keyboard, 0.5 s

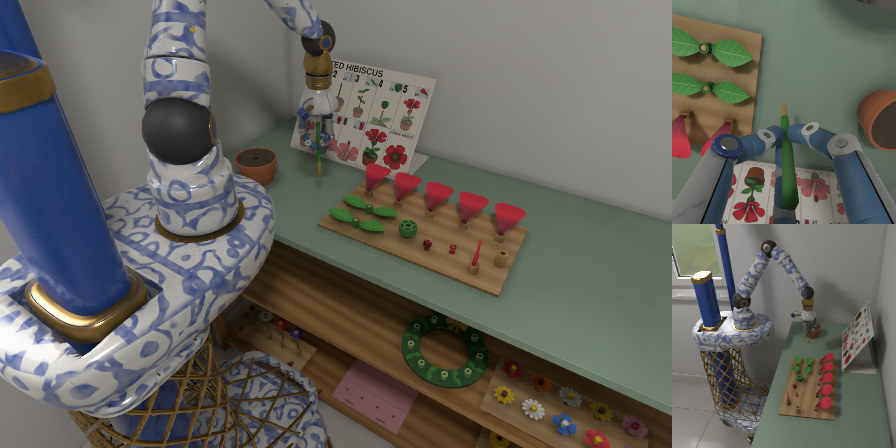R -40 494 968, -1 100 1, -63 -2 78, 6, tips 0 -9 146, 10 6 146, -10 6 146. Camera 669, 0 61 79, 100 0 0

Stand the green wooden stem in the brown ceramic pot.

> a103 r5 w66 q6 x6
